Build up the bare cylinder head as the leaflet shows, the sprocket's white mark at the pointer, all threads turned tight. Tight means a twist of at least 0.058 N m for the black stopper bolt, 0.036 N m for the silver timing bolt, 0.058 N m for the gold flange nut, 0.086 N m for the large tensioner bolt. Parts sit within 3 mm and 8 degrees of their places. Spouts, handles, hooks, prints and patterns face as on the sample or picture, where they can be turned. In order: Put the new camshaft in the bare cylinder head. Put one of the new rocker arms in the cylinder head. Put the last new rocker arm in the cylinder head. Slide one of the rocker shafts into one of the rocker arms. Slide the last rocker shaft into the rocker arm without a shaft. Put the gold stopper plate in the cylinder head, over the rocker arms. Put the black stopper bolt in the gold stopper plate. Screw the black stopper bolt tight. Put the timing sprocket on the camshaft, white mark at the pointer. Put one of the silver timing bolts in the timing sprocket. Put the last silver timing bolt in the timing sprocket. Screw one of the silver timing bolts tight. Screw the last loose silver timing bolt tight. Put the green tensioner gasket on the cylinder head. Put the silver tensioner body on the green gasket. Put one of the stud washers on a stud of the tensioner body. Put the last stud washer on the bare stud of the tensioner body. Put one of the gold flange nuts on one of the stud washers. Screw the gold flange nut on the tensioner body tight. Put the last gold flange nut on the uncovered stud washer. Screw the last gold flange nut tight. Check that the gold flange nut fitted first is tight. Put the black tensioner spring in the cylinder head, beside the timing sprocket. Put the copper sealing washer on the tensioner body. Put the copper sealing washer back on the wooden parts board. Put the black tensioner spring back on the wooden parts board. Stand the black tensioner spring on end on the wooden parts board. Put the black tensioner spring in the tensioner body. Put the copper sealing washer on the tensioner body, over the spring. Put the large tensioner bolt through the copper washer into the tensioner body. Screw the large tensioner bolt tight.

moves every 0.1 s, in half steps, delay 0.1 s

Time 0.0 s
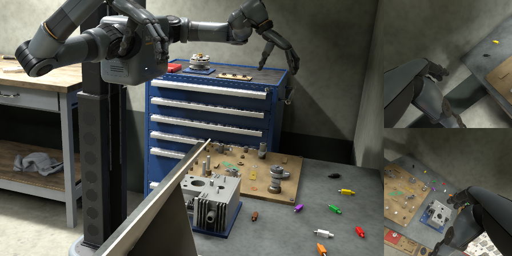C519 R473548512500600500593500463096t517487622i529606624m506607625r482607621e392561549 L579572608500600500407500537096t517513622i529394623m506393625r482393621e553552704

hold
R500494500 L500494500
R500482500e500482500 L500482500e500482500
R500466500e499466502 L500466500e500466500
R499452502e500454500 L499452502e500454500
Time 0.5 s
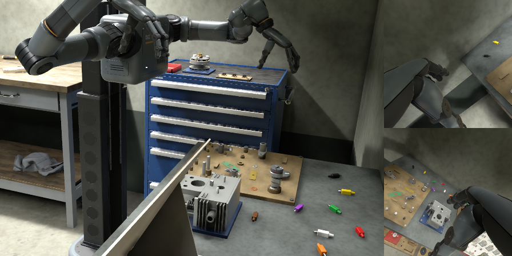C519 R473545512500600500593500463096t517487622i529606624m506607625r482607621e392559549 L579569607500600500407500537096t517513622i529394623m506393625r482393621e553551704

R499446502e504452498 L499446502e500452500
R499444502e504450498 L500444500e501450498
R500452500e500452500 L500452500e500452500
R500458500e499456502 L500458500e500456500
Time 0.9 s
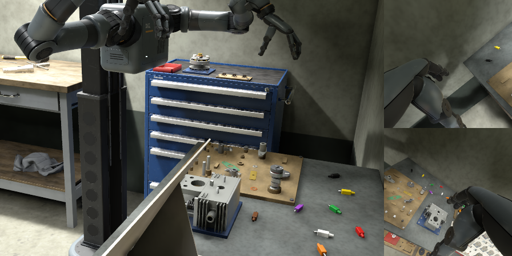C519 R473534512500600500593500463096t517487622i529606624m506607625r482607621e393549549 L579558608500600500407500537096t517513622i529394623m506393625r482393621e553540703

R500456500e500454500 L500456500e500454500
R500460500e499458502 L500460500e500458500
R500472500e495466504 L500472503e500466503
hold
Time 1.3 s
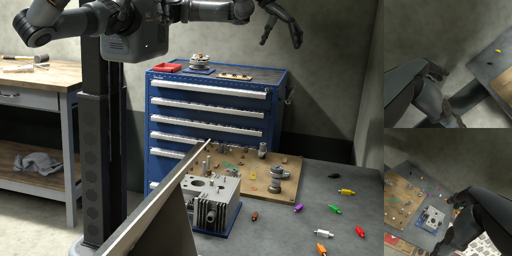C519 R473525512500600500593500463096t517487622i529606624m506607625r482607621e392539549 L579549608500600500407500537096t517513622i529394623m506393625r482393621e553530704

L500498500
hold
hold
hold
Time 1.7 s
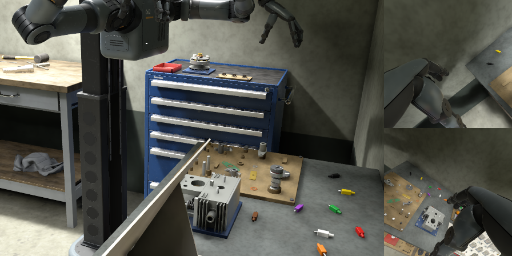C519 R473525512500600500593500463096t517487622i529606624m506607625r482607621e392537549 L579549608500600500407500537096t517513622i529394623m506393625r482393621e553529704

hold
B500500504
B500500511
B500500521
R503498502 L503500502 B500500529
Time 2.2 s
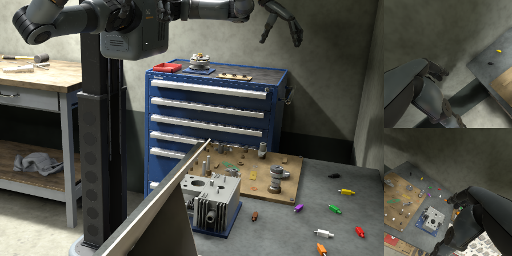C519 R474525512500600500593500464096t517487622i529606624m506607625r482607621e393537549 L579548609500600500407500536096t517513622i529394623m506393625r482393621e552528705

B500500536
L502500504 B500500542
B500500548
R502500501 L499498502 B500500555
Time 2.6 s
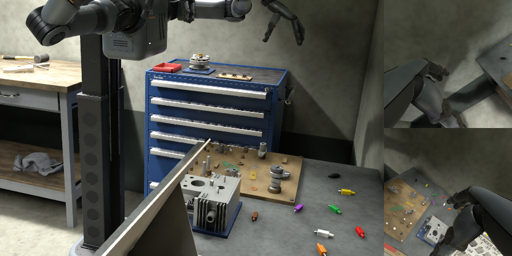C519 R490524517500600500596500474096t517487622i529606623m506607625r482607621e405537545 L585548624500600500404500526096t517513622i529394623m506393625r482393621e548528716

B500500561
L500500503 B500500566
B500500570
R500498503 B500500574
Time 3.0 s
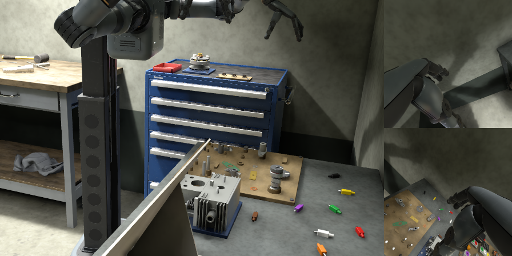C519 R515525528500600500600500491096t517487622i529606623m506607625r482607621e427537540 L590548650500600500400500509096t517513622i529394623m506393625r482393621e537528735

B500500578
L499498502 B500500582
B500500584
B500500585
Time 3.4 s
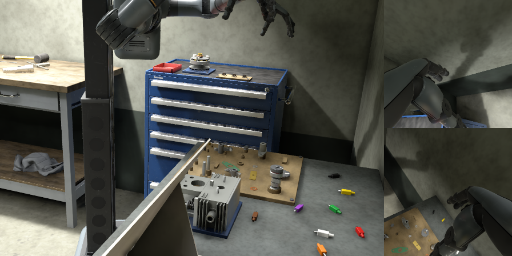C519 R545524549500600500599500514096t517487622i529606623m506607625r482607621e456537541 L590548685500600500401500486096t517513622i529394623m506393625r482393621e519528755

L499500502 B500500585
R499500502 B500500586
B500500586
B500500584
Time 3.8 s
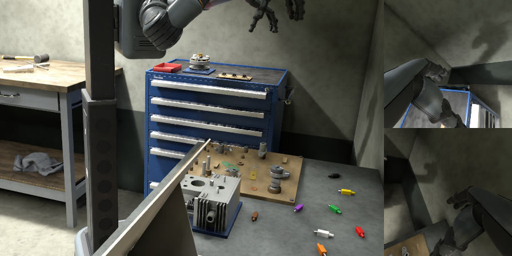C519 R571525579500600500592500538096t517487622i529606623m506607625r482607621e487537549 L580548722500600500408500462096t517513622i529394623m506393625r482393621e494529773

B500500582
B500500579
B500500575
B500500572
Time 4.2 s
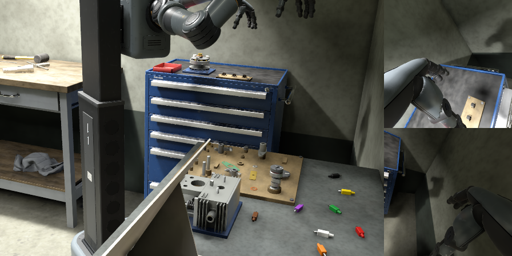C519 R588525614500600500580500559096t517487622i529606623m506607625r482607621e514537564 L563548754500600500419500441096t517513622i529394623m506393625r482393621e467529783

R498498499 B500500566
B500500561
B500500555
R500500497 B500500548
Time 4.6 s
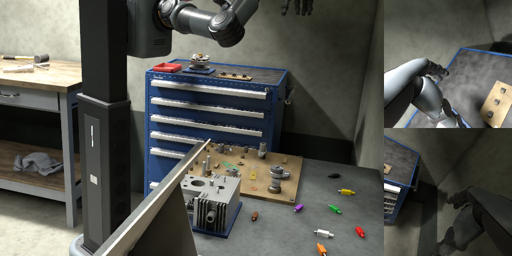C519 R595524645500600500567500574096t517487622i529606623m506607625r482607621e533537581 L542548777500600500433500426096t517513622i529394623m506393625r482393621e443529786

L501500498 B500500541
B500500534
R500500497 B500500528
R500500497 L501498498 B500500520
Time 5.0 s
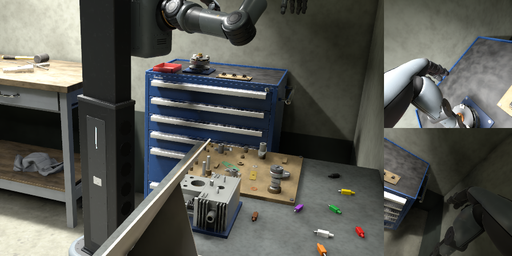C519 R597524665500600500557500582096t517487622i529606623m506607625r482607621e543537594 L527548790500600500443500418096t517513622i529394623m506393625r482393621e428529785

R500500497 B500500512
R501500496 L502500497 B499500505
B493500501
B482500499
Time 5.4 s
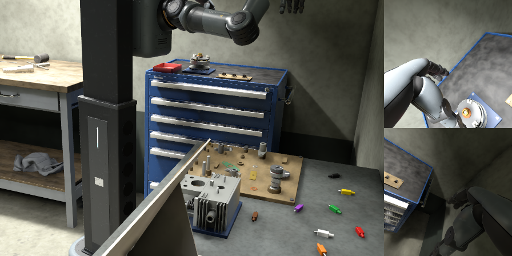C519 R597524671500600499553500585096t517487622i529606623m506607625r482607621e546537598 L522548793500600500447500415096t517513622i529394623m506393625r482393621e423529785

L496496495 B469500499
B457500499
B448500500
B441500500
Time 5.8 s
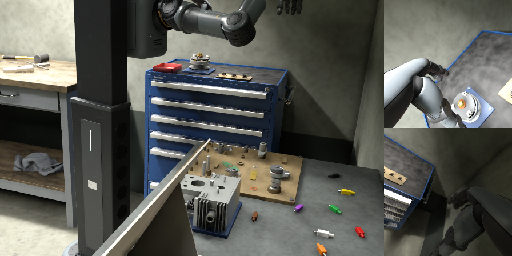C519 R591525662500600499553501585096t517487622i529606623m506607625r482607621e539537588 L517549784500600499447499415096t517513622i529394623m506393625r482393621e417529775

B436500500
B435500500
B437500500
B442500500
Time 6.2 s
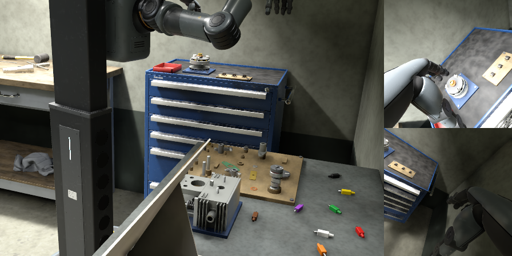C519 R576525638500600500553500585096t517487622i529606623m506607625r482607621e525537566 L502548760500600500447500415096t517513622i529394623m506393625r482393621e402528752

B450500500
B459500500
B471500500
B484500500
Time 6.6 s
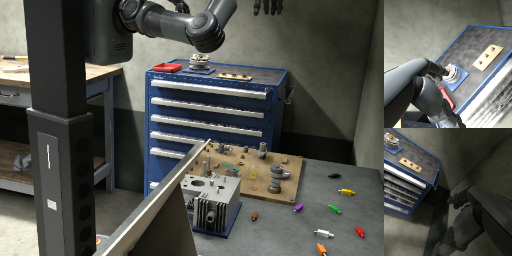C519 R564524618500600500553500585096t517487622i529606623m506607625r482607621e513537547 L489548740500600500447500415096t517513622i529394623m506393625r482393621e391529733

B494500498
B500500493
B501500483
B500500473
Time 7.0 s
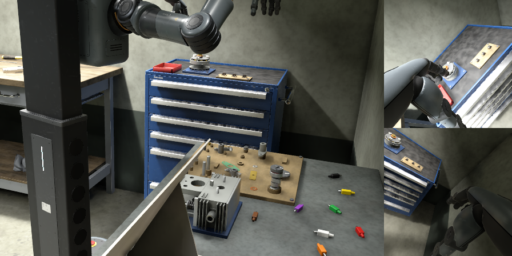C519 R562524615500600500554500584096t517487622i529606623m506607625r482607621e510537543 L488548737500600500446500416096t517513622i529394623m506393625r482393621e389529730

L500496493 B500500463
R498498489 B500500455
B500500447
L503502500 B500500442
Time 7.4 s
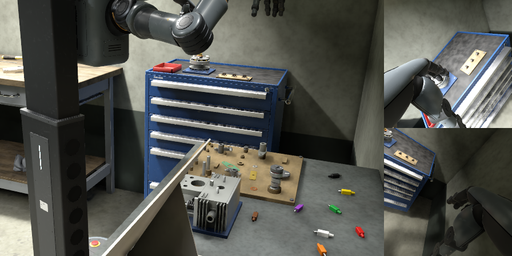C519 R561524599500600500562500578096t517487622i529606623m506607625r482607621e503537532 L501548728500600500438500422096t517513622i529394623m506393625r482393621e401528731

B500500436
B500500430
B500500424
R498500496 B500500420
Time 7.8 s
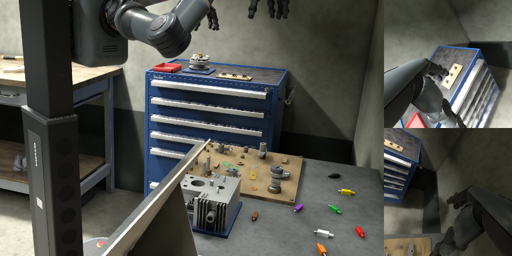C519 R557524570500600499576500566096t517487622i529606623m506607625r482607621e486537515 L521549708500600500424500434096t517513622i529394623m506393625r482393621e424529729

R498500496 B500500418
L500500500 B500500416
B500500416
B500500416
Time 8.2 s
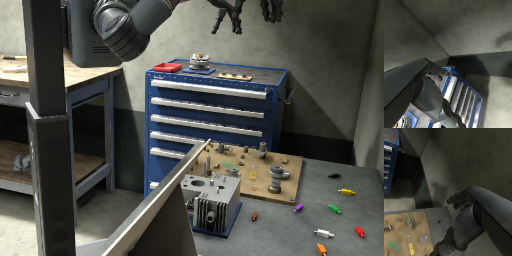C519 R542524534500600500589500546096t517487622i529606623m506607625r482607621e461537499 L541548677500600500411500454096t517513622i529394623m506393625r482393621e451528721

L498498499 B500500418
B500500420
B500500424
B500500430
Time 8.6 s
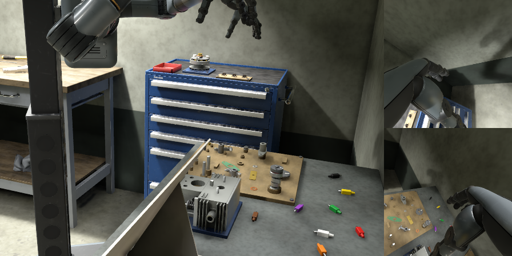C519 R519524503500600500597500523096t517487622i529606623m506607625r482607621e432537488 L553548642500600500403500477096t517513622i529394623m506393625r482393621e477528706

B500500436
L499500504 B500500443
R500500503 B500500450
B500500457
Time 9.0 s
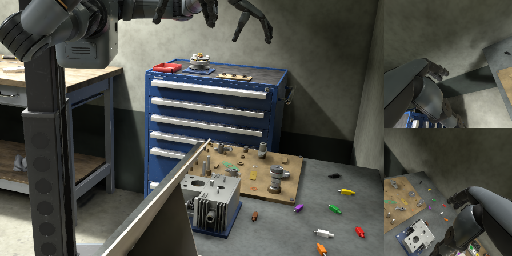C519 R496524483500600500600500503096t517487622i529606623m506607625r482607621e408537485 L556548613500600500400500497096t517513622i529394623m506393625r482393621e494528691

R503500502 B500500465
L500500503 B500500475
B500500485
R502498504 L501500506 B500500494
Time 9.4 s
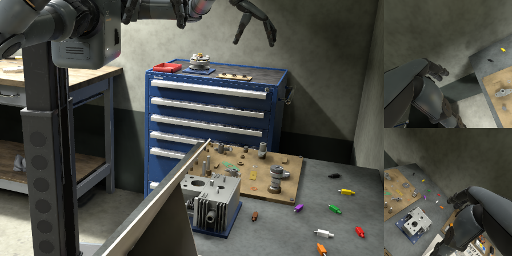C519 R482525474500600500600500492096t517487622i529606623m506607625r482607621e394537486 L555548596500600500400500508096t517513622i529394623m506393625r482393621e502528681

hold
hold
hold
hold
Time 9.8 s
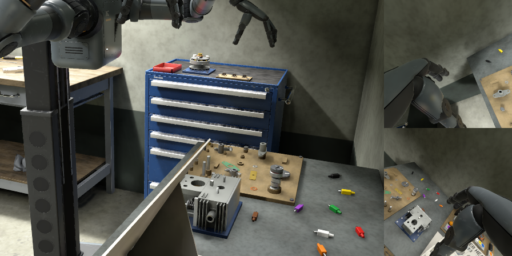C519 R481524473500600500600500491096t517487622i529606623m506607625r482607621e393537486 L555548595500600500400500509096t517513622i529394623m506393625r482393621e502529680

hold
R500500500
R504504501500498500500
R513512502503494500500
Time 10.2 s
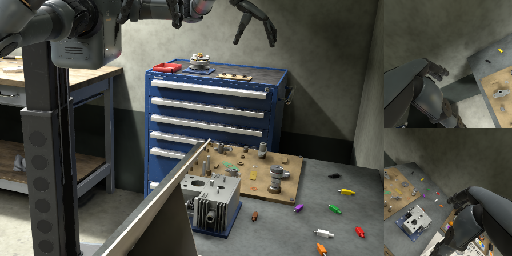C519 R481525473500600500600500491096t517487622i529606623m506607625r482607621e393537486 L555548595500600500400500509096t517513622i529394623m506393625r482393621e502529680

R523520502503490500500e518510495
R534530500504488501500e523514495
R545540502506484499500e528518495
R554548506506480499500e531516495
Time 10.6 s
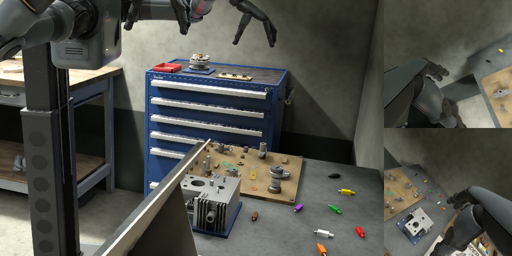C519 R485529474499600502600501498096t517487622i529606623m506607625r482607621e396539485 L555548596500600500400500509096t517513622i529394623m506393625r482393621e502529680

R561554511506478499500e536516494
R567560516506476499500e541518494
R572564519505474496500e547522496
R574566523502472497500e548520497
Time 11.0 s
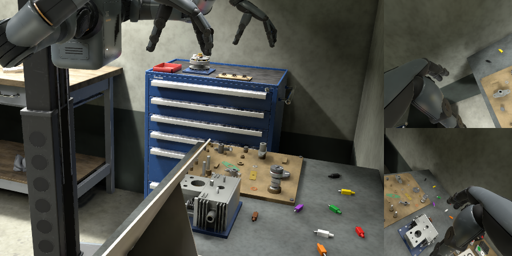C519 R498540476499600506599500514096t517487622i529606623m506607625r482607621e404542484 L555548595500600500400500509096t517513622i529394623m506393625r482393621e502529680

R577568530502472497500e553518498
R575568533500472497500e550512499
R571566535500474497500e549510500
R566564535498474496500
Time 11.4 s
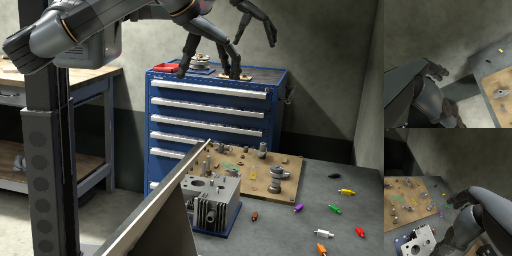C519 R515555482499600508594499535096t517487622i529606623m506607625r482607621e415545483 L555548595500600500400500509096t517513622i529394623m506393625r482393621e502529680

R559558532495476497500
R552554530495480497500e542502503
R545548527495482497500e535496503
R535540523495484497500e528496502
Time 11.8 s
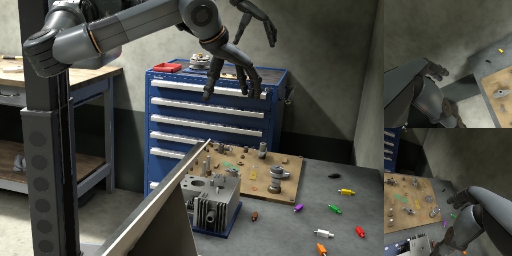C519 R528568488499600505586499551096t517487622i529606623m506607625r482607621e425546483 L555548595500600500400500509096t517513622i529394623m506393625r482393621e502529680

R529532518494486498500e525496503
R522524513496490499500e518498503
R516516509497494498500e513500502
R507508505e504500501
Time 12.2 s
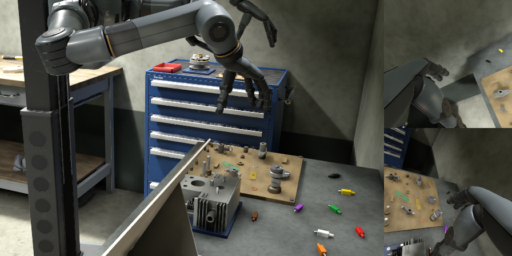C519 R535575492499600501580500560096t517487622i529606623m506607625r482607621e431545484 L555548595500600500400500509096t517513622i529394623m506393625r482393621e502529680

hold
hold
R500500500
hold
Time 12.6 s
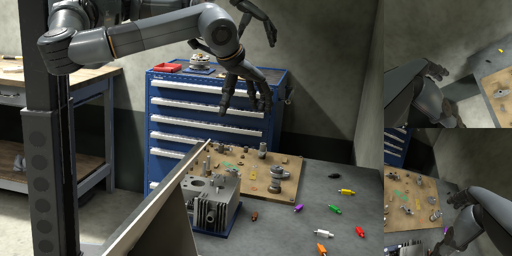C519 R536576493500600500580500561096t517487622i529606623m506607625r482607621e431545484 L555548595500600500400500509096t517513622i529394623m506393625r482393621e502528680

hold
Rr500497501
Rr502477499
Rr505443481
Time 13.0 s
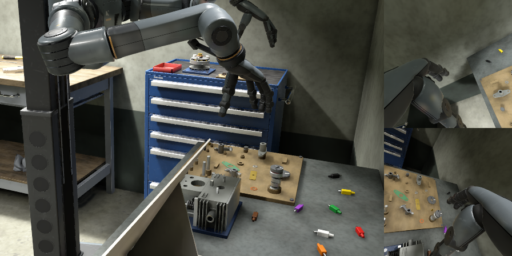C519 R536576493500600500580500560096t517487622i529606623m506607625r482606621e431545484 L555548595500600500400500509096t517513622i529394623m506393625r482393621e502528680

Rr504441456
Rr502463451
hold
Rr500499489
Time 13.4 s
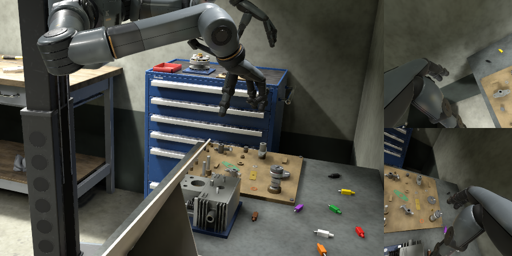C519 R536576493500600500580500560096t517487622i529606623m506607625r487541581e431545484 L555548595500600500400500509096t517513622i529394623m506393625r482393621e502528680

Rr500500495
R500498500r500501496
R503490502
R511484505t500504501i500497501m500496500r500500499
